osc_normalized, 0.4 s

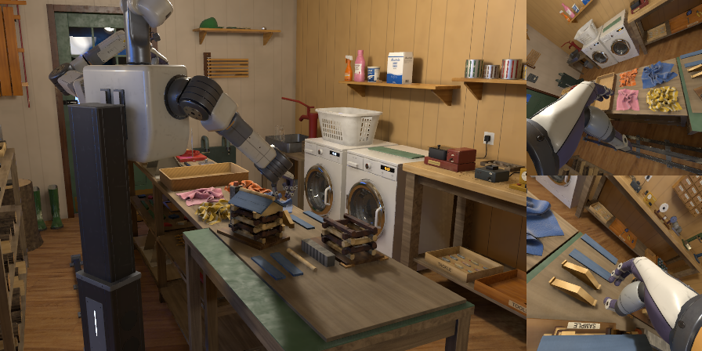R 652 -117 157, -1 -1 -100, 88 -47 0, 31, tips 15 24 124, 24 69 125, 7 70 125, -9 41 66, -21 39 60. L 480 380 612, 0 0 -100, -100 0 0, 96, tips 15 12 123, 21 -106 124, 4 -106 125, -13 -107 122, -28 -104 102. Base. Camera -917 -1132 685, 79 56 -23, 58 -82 0

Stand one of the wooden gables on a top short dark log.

[0.079, 0.242, -0.303, 0.011, -0.003, 0.000, 0.35, 0.000, 0.000, 0.000, 0.000, 0.000, 0.000, 0.000, 0.000, 0.000, 0.000, 0.000, 0.000, 0.000, 0.000, 0.000, 0.000, 0.000, 0.000, 0.000, 0.000, 0.000, -1.00, 0.000, 0.000, 0.000, 0.000, 0.000, 0.000, 0.000, 0.000, 0.000, 0.000, 0.000, 0.000, 0.000, 0.000, 0.000, 0.000, 0.000, 0.000]
